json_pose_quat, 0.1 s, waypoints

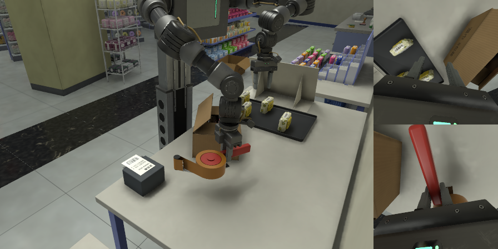R 601 -290 899, 0 1 -100, 97 -24 0, 22. L 457 90 1046, 12 -7 -99, -48 -88 0, 55. Base. Camera 1129 -911 1494, -68 55 -49, 63 78 0
{"right": {"position": [0.601, -0.290, 0.899], "rotation": [0.004, -0.788, -0.616, -0.003], "gripper": 0.022}, "left": {"position": [0.457, 0.090, 1.046], "rotation": [0.017, 0.967, -0.247, 0.067], "gripper": 0.055}, "base": [0.000, 0.000, 0.000]}

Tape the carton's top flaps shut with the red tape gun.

{"right": {"position": [0.604, -0.290, 0.900], "rotation": [0.001, -0.787, -0.617, 0.000], "gripper": 0.000}, "left": {"position": [0.461, 0.090, 1.046]}, "base": [-0.035, 0.002, -0.089]}
